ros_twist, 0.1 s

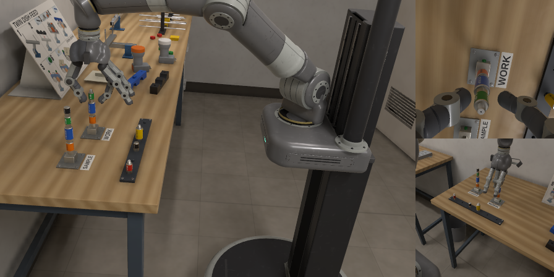R 689 18 1008, 0 0 -100, -100 -10 0, 32, tips 0 -29 176, 30 112 167, 0 26 178, -30 110 168. Base. Camera 367 1216 1541, -2 -88 -48, -100 -2 8

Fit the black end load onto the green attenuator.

twist: {linear: {x: -0.091, y: 0.070, z: -0.050}, angular: {x: -0.06, y: -0.04, z: 2.17}}
gripper: {position: 0.034}
thumb: {thumb_x: 0.000, thumb_y: 0.000, thumb_z: 0.000}
index: {index_x: 0.000, index_y: 0.025, index_z: -0.012}
middle: {middle_x: 0.000, middle_y: 0.000, middle_z: 0.000}
ring: {ring_x: 0.000, ring_y: 0.009, ring_z: -0.014}
cmd_vel: {linear: {x: 0.000, y: 0.000}, angular: {z: 0.00}}
